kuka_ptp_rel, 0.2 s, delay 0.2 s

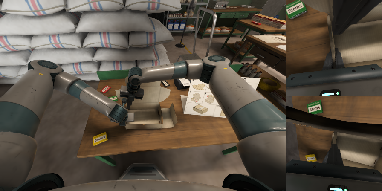R joints 85 12 -98 104 83 -68 91, 515 101 117, -1 25 -97, 3 -97 -25, 0. L joints 86 26 -125 132 42 -76 121, 461 120 21, 34 1 -94, 3 -100 0, 8. Torso joints 747. Base. Head 0 49. Camera 135 2 669, 66 0 -76, 0 -100 0

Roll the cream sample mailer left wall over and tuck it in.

R: PTP_REL {A1 -1.08, A2 0.37, A3 -0.74, A4 -0.51, A5 -0.67, A6 1.01, A7 -0.68}
R: GRIP(0.2)
L: PTP_REL {A1 -0.22, A2 0.01, A3 -0.12, A4 -0.26, A5 -0.23, A6 0.17, A7 -0.07}
L: GRIP(0.4)
SET_torso({t1 2.1})
